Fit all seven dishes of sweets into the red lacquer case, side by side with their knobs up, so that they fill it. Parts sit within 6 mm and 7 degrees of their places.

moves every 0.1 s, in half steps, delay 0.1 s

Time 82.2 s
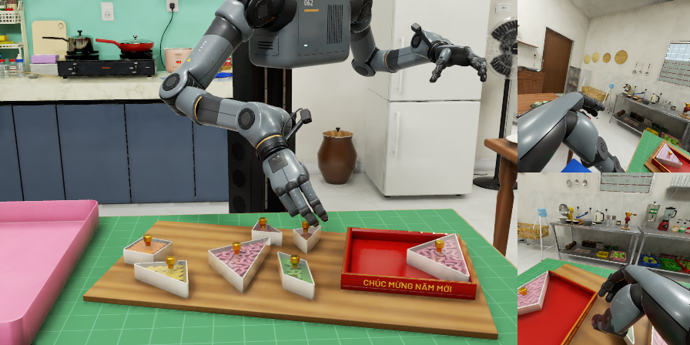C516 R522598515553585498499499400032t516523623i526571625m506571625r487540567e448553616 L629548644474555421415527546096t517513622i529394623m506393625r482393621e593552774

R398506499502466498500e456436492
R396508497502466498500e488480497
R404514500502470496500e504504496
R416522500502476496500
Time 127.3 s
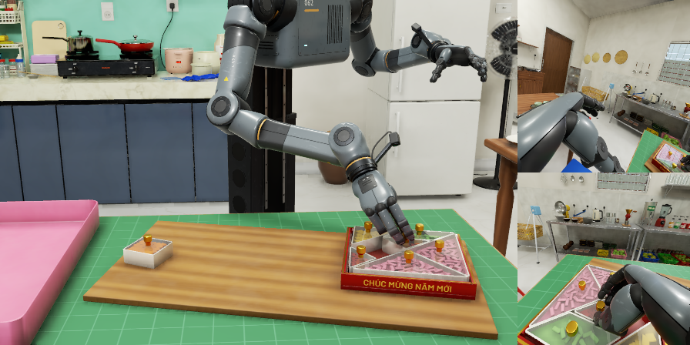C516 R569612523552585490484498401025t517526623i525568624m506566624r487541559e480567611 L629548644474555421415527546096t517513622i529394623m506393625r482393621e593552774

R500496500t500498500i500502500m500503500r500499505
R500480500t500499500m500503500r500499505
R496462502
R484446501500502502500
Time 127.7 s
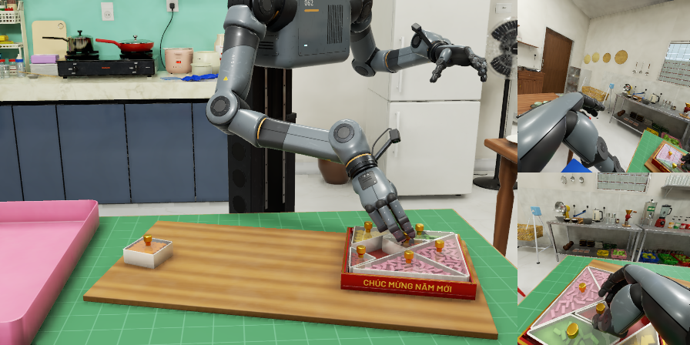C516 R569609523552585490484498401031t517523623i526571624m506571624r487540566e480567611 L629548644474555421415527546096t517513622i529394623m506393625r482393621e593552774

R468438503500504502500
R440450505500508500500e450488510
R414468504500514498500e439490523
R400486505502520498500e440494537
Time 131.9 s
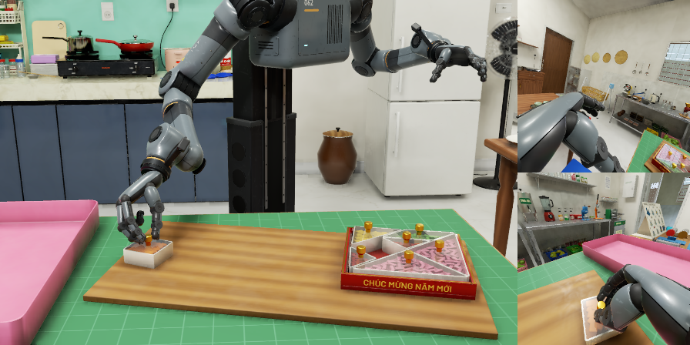C516 R441613527529583452414500448012t517532624i525561624m506560625r487540566e444558651 L629548644474555421415527546096t517513622i529394623m506393625r482393621e593552774

Rt504532485i499484494m500485492
Rt504530486i499484494r500500497
Rr500500497
R500500500t504526489i499485495m500488495r500500497
R500488500t504529487i499483494m500486494r500500497
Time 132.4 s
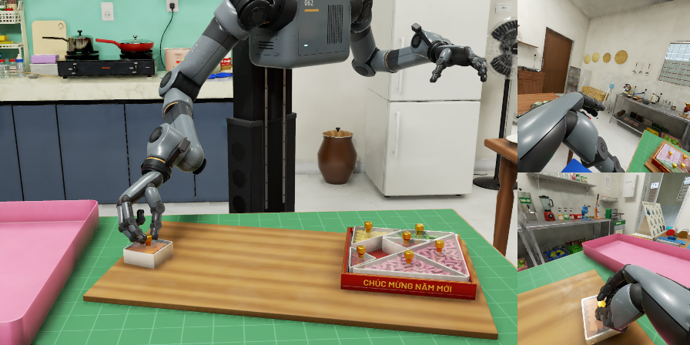C516 R441614527529583452414500448007t517535622i525560624m506558623r487540563e444558651 L629548644474555421415527546096t517513622i529394623m506393625r482393621e593552774

R500470500t504526489i499485494m500487494r500500497
R500444500t503520493i499488496m500491496
R504426502r500501498e470470505
R524422499500498500500t504523491i499487495m500489495r500501498e472472501
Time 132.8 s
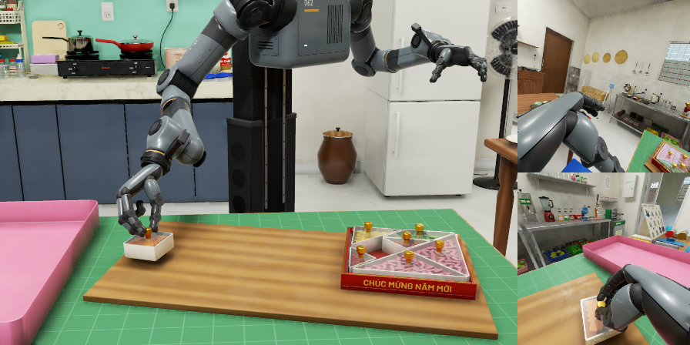C516 R441608527529583452414500448007t516535622i525560624m506558624r487540559e442555652 L629548644474555421415527546096t517513622i529394623m506393625r482393621e593552774

R546432496500494500500t504527488i499485494m500488494e482482495
R574458491500486500500t505530486i499483493m500486493r500501499e493492488
R597482490500478500500e499500482
R607494489500472500500r500502499e501502476
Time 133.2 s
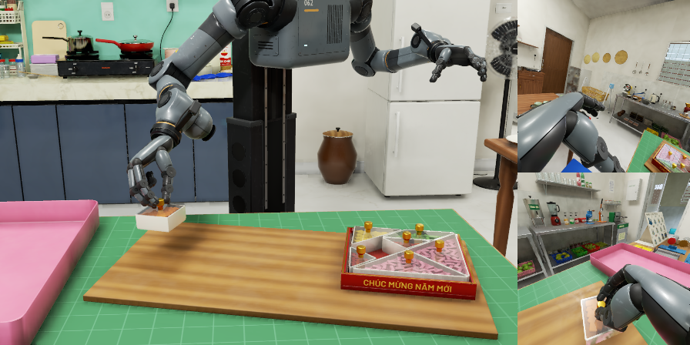C516 R451594526532583453417500444007t517535623i525560625m506557624r487541557e438551651 L629548644474555421415527546096t517513622i529394623m506393625r482393621e593552774

R607498489500468500500e499502472
R607498489500468500500e500502466
R607498489500468500500e502502462
R609498489500468500500e504500458
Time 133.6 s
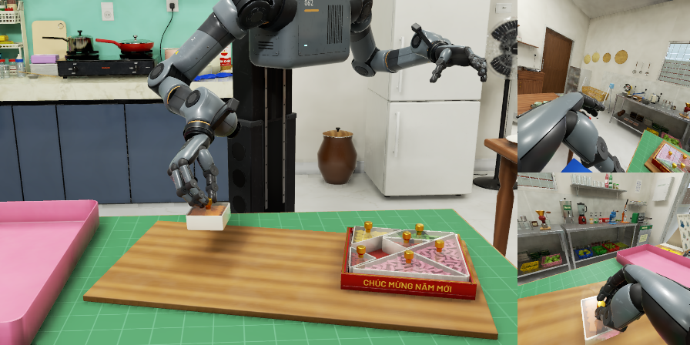C516 R475594524541583462432500427007t517535623i525560625m506557624r486543556e438552645 L629548644474555421415527546096t517513622i529394623m506393625r482393621e593552774

R609498489500468500500e506500452
R607498489500468498500e508502448
R607498489500468498500e513502445
R607498489500468500500e517500441
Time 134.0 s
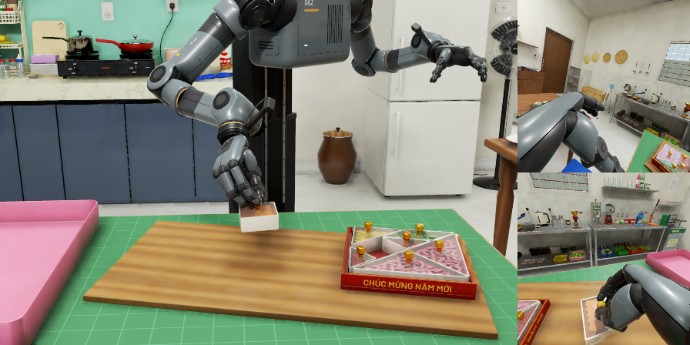C516 R499594522549583473451500413007t517535623i525560625m506557624r486543556e440553634 L629548644474555421415527546096t517513622i529394623m506393625r482393621e593552774

R607498489500468500500e521498439
R609500489500468500500e525498435
R609498489500468500500e531498433
R607498487500468500500e535496434
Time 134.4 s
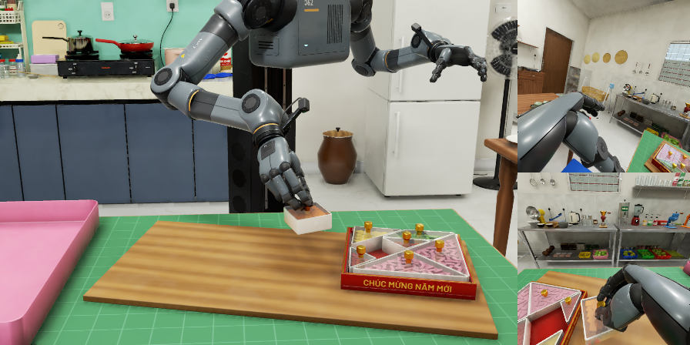C516 R523594521554583485473500404007t517535623i525560625m506557624r486543556e445553621 L629548644474555421415527546096t517513622i529394623m506393625r482393621e593552774

R605498487498470498500e541496436
R597502490500476498500e546502446
R584506492500484500500e548508458
R558512495500492500500e539510474
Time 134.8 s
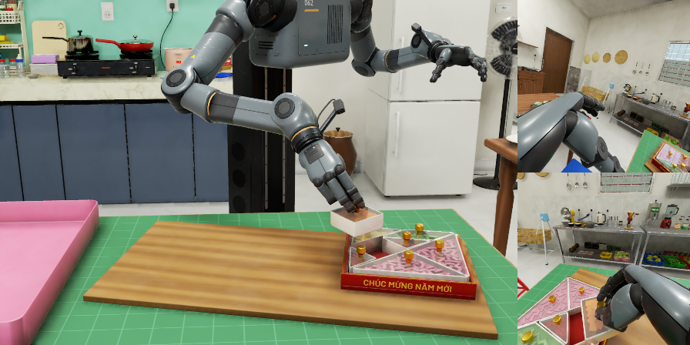C516 R546594519556583497495500400007t517535623i525560625m506557624r486543556e455553607 L629548644474555421415527546096t517513622i529394623m506393625r482393621e593552774

R534516498
R514510501
hold
R498498500
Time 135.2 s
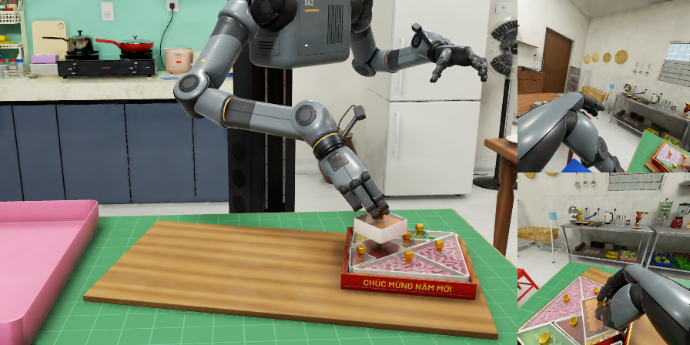C516 R555597518556583500499501400007t517535623i525560625m506557624r486543556e461555604 L629548644474555421415527546096t517513622i529394623m506393625r482393621e593552774

hold
hold
hold
R500510500494502504500
R500520498490502506500
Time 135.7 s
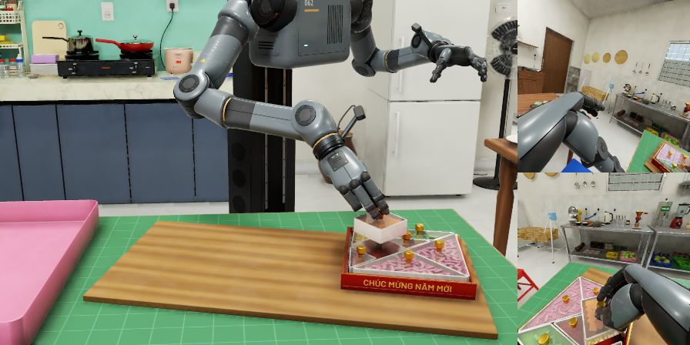C516 R555597518556583499498500400007t517535623i525560625m506557624r486543556e461555604 L629548644474555421415527546096t517513622i529394623m506393625r482393621e593552774

R500526500494502504500
R500528500
R502530500
R502530500498500500500
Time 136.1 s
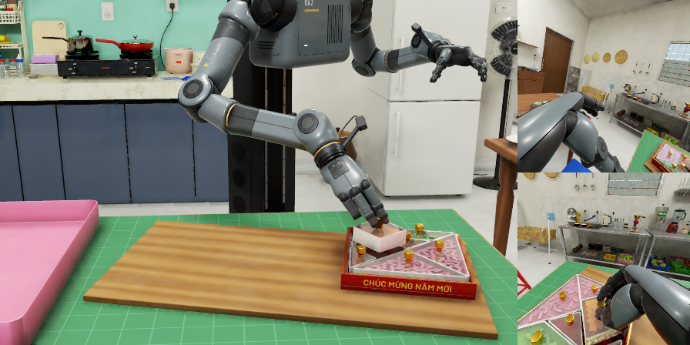C516 R555603517554584495497496400007t517535623i525560625m506557624r486543556e464558606 L629548644474555421415527546096t517513622i529394623m506393625r482393621e593552774

R500530500
R500528502500500500500t503522491i499486494m500490495
R500522502t501508498i500495499m500497499
R500514500t500499500i500501500m500501500
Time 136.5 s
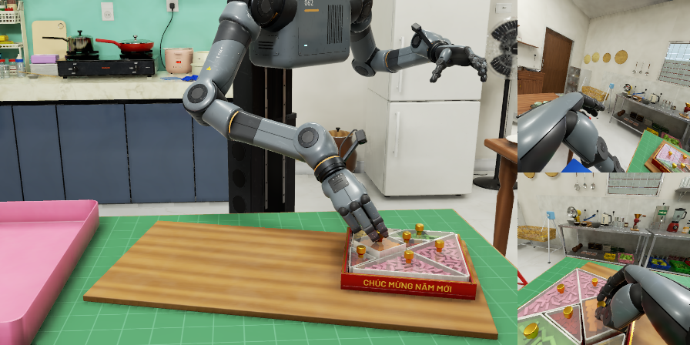C516 R555609518554584495497495400007t517535623i525560625m506557624r486543556e466560608 L629548644474555421415527546096t517513622i529394623m506393625r482393621e593552774

R500508500t500499500i500501500m500501500
R500504500t500499500i500502500m500502500
Rt500498500i500502500m500502500
Rt500495500i501505500m500507500r500499502
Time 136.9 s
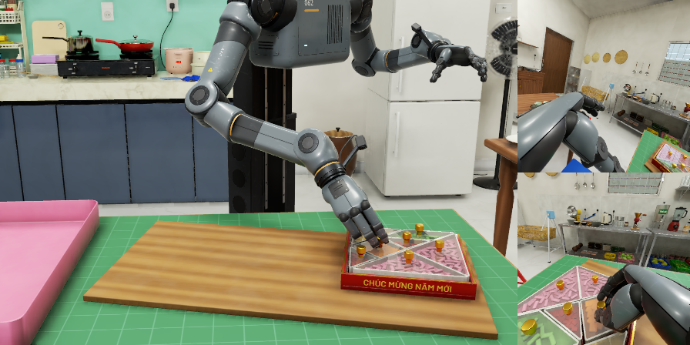C516 R555612518554584495497495400012t516532623i525562625m506559624r486543556e467561608 L629548644474555421415527546096t517513622i529394623m506393625r482393621e593552774

Rt500492500i501507500m500511500r500498505
Ri500505500m500508500r500497506
Rt500496500m500504500r500498507
Rt500504501i500496500m500497501r500499506
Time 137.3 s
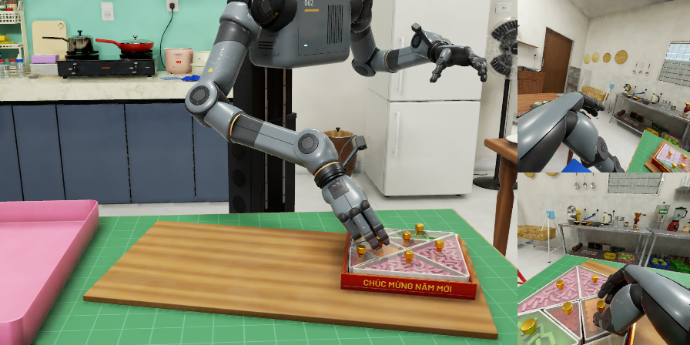C516 R555612518554584495497495400026t516526623i525568625m506569624r487541560e467561608 L629548644474555421415527546096t517513622i529394623m506393625r482393621e593552774

R502500500t500506501i499494500m500496501
R502500498i499494500m500495500
Rt500506500i499494500m500494500r500500501
Rt500506500i499494500m500494500
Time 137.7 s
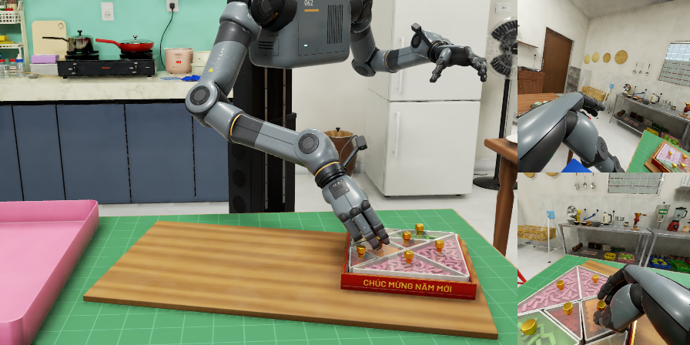C516 R555612517554584495497495400018t516530624i525564625m506566625r487540566e468561608 L629548644474555421415527546096t517513622i529394623m506393625r482393621e593552774

Rt500506500i499494500m500494500
R500502500t501500499i500498499m500494499
Rm500494499
Rt502516495i499491497m500494497r500500499
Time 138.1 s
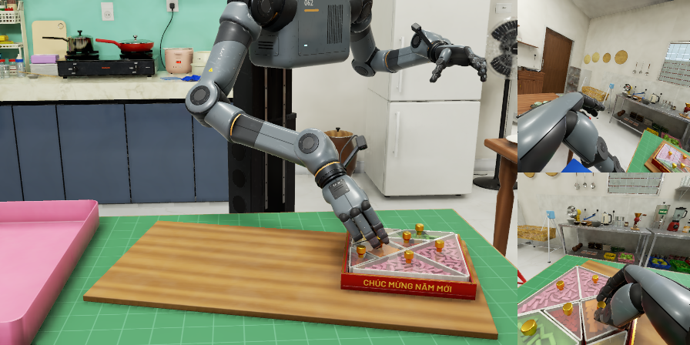C516 R555612517554584495497495400011t516532625i525560626m506559625r487540567e468561608 L629548644474555421415527546096t517513622i529394623m506393625r482393621e593552774

Rt503530489i499485495m500490495r500500497
Rt505539483i498481493m500486492
Rr500500497
Rt505533485m500487493r500500497
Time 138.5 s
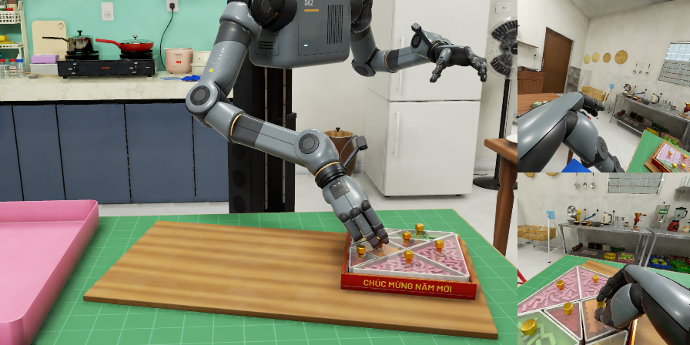C516 R556612518554584495497495400008t516534624i525559625m506558624r487540564e468561608 L629548644474555421415527546096t517513622i529394623m506393625r482393621e593552774

Rt504528489i499484494m500489495r500500497
Rt504531487i499482493m500488494r500500497
Rt505534484i498481492m500486493r500500497
Rt505536483i498480491m500485492
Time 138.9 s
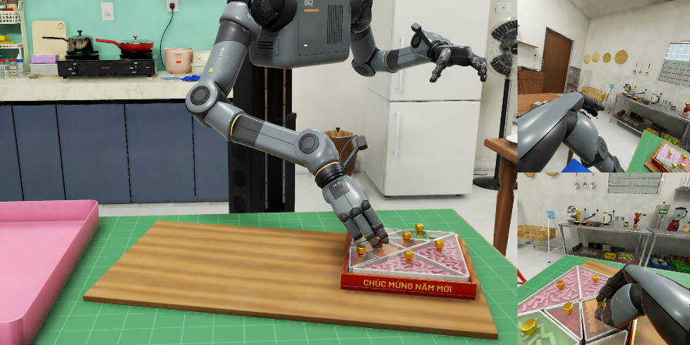C516 R556612518554584495497495400007t516534624i525559625m506558624r487540560e468561608 L629548644474555421415527546096t517513622i529394623m506393625r482393621e593552774

Rr500501498
Rr500501498
R496500500
R496500500500502500500
R496500500t504528489i499485494m500489494r500501499
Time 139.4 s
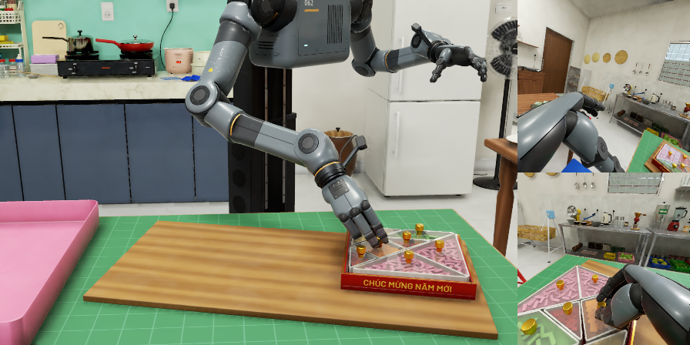C516 R555612518554584495497496400007t516534624i525559625m506558624r487541557e467561608 L629548644474555421415527546096t517513622i529394623m506393625r482393621e593552774

R496500500500502500500t501510497i500495498m500496498r500501500
Rt500499500i500501500m500501500r500500501
R500502500t500499500i500501500m500501500r500499501
Rt500498500i500501500m500501500
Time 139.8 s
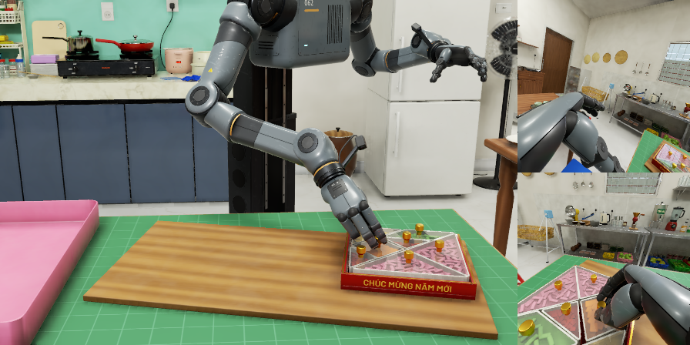C516 R555612517554584494496496400011t516533624i525561625m506559625r487542557e467562609 L629548644474555421415527546096t517513622i529394623m506393625r482393621e593552774

R500502500t500498500i500502500m500502500
Rt500495500i501505500m500506500r500500501
Rt501491499i501510499m500512500r500499505
Rt501494499i501507499m500513500r500499506
Rm500511500r500499506
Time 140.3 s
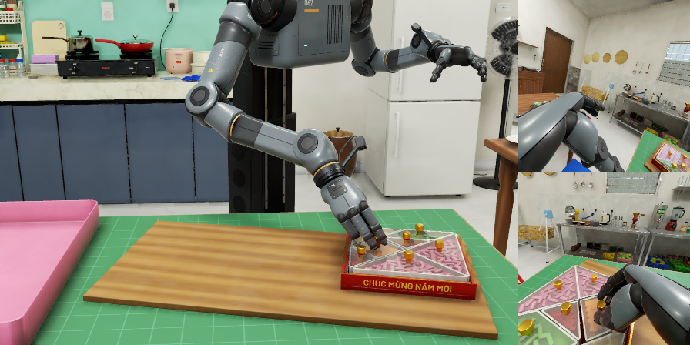C516 R555612517554584494496496400021t516528624i525566625m506564624r487541559e467562609 L629548644474555421415527546096t517513622i529394623m506393625r482393621e593552774

R500498500i500499500r500500504
R500484500i500499500r500500503
R498466500t500496500i500504500m500502500e484486491
R494446502500504498500t500490500i501510500m500505500e476484493
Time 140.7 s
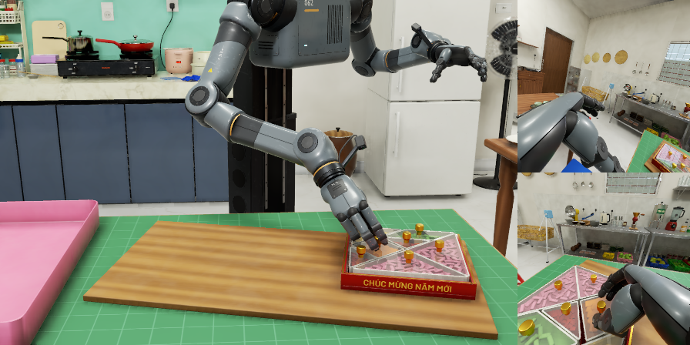C516 R555611517554584494496496400031t517524623i526569625m506575624r487540566e467561609 L629548644474555421415527546096t517513622i529394623m506393625r482393621e593552774

R484432503500508494500t500486500i501514500m500509500e472486503
R462428504501514488500m500507500e461488518
R442430505501520484500
R426442509501522482500
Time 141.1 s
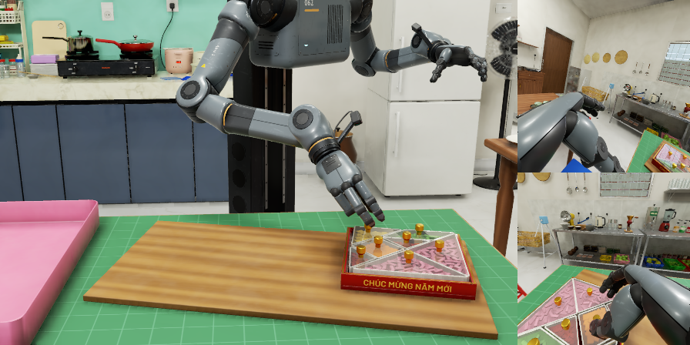C516 R550597518557581490489496401053t517512623i527582625m506583624r487540566e461558610 L629548644474555421415527546096t517513622i529394623m506393625r482393621e593552774

R416452508499522482500
R412458508499522482500
R416460506499522484500
R426464505497520486500
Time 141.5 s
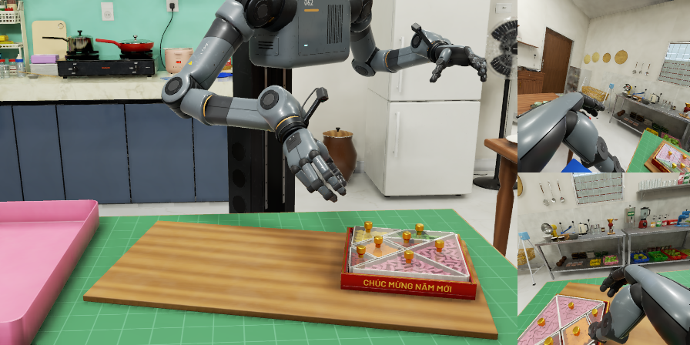C516 R533585519565573480472498404057t517510623i527583625m506583624r487540566e451558621 L629548644474555421415527546096t517513622i529394623m506393625r482393621e593552774

R438472505497516488500e478494541
R454480504498510492500e479490525
R470486503e485490513
R486494501
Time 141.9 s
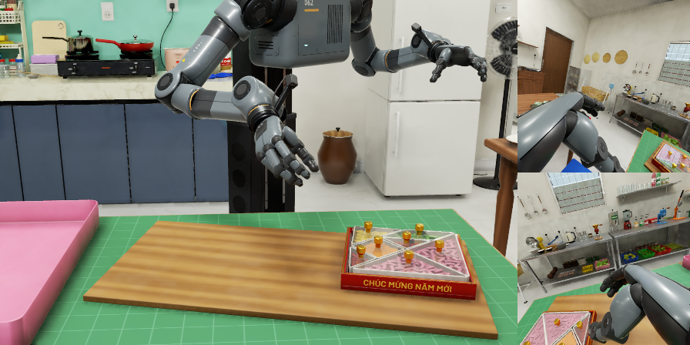C516 R519579519568567471461500408057t516510623i527583625m506583624r487540566e445556630 L629548644474555421415527546096t517513622i529394623m506393625r482393621e593552774

R496498500
hold
hold
hold
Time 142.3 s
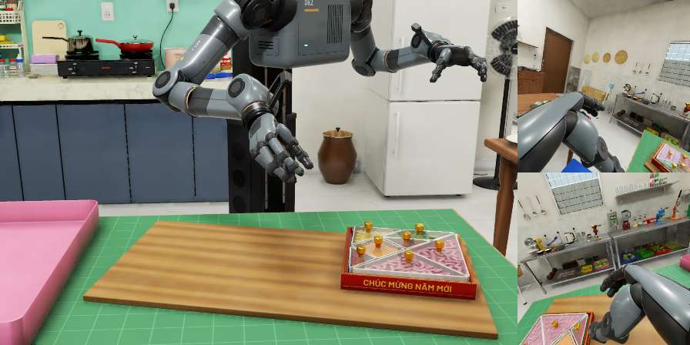C516 R517578519568567471460500408057t516510623i527583625m506583624r487540566e444556631 L629548644474555421415527546096t517513622i529394623m506393625r482393621e593552774

hold
hold
hold
hold
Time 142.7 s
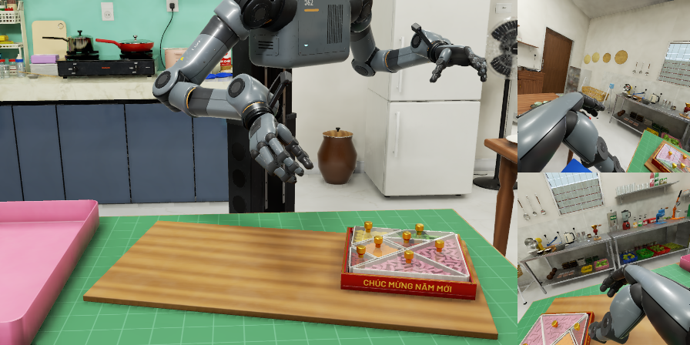C516 R517578519568567471461500408057t516510623i527583625m506583624r487540566e444556631 L629548644474555421415527546096t517513622i529394623m506393625r482393621e593552774

hold
hold
hold
hold
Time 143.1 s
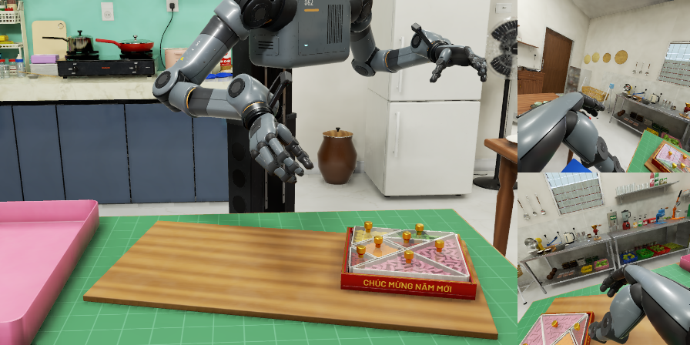C516 R517578519568567471461500408057t516510623i527583625m506583624r487540566e444556631 L629548644474555421415527546096t517513622i529394623m506393625r482393621e593552774

done
